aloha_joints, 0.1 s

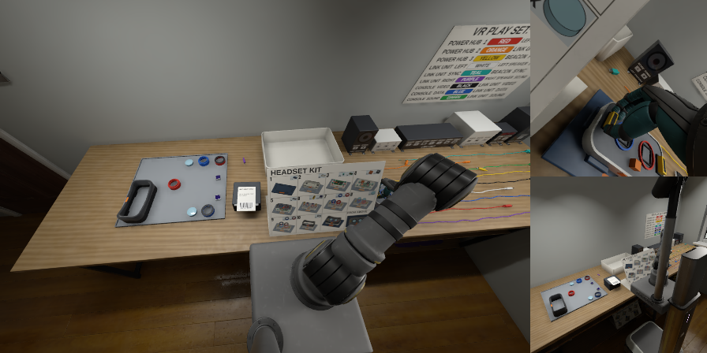R joints 58 47 -7 94 68 39 -114, 366 -378 843, 0 0 -100, 100 -4 0, 21, tips 14 22 105, 18 58 105, 4 54 105. Torso joints 578. Base. Head -5 55. Camera 11 151 1540, 57 -5 -82, -9 -100 0
[1.004, 0.827, -0.114, 1.642, 1.190, 0.681, -1.996, 0.26, 0.014, 0.022, 0.105, 0.018, 0.058, 0.105, 0.004, 0.054, 0.105, 0.578, 0.000, 0.000, 0.000, -0.089, 0.960]

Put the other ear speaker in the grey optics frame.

[1.007, 0.834, -0.109, 1.643, 1.197, 0.676, -2.006, 0.08, 0.015, 0.033, 0.102, 0.017, 0.047, 0.103, 0.004, 0.052, 0.104, 0.578, 0.000, 0.000, 0.000, -0.089, 0.960]
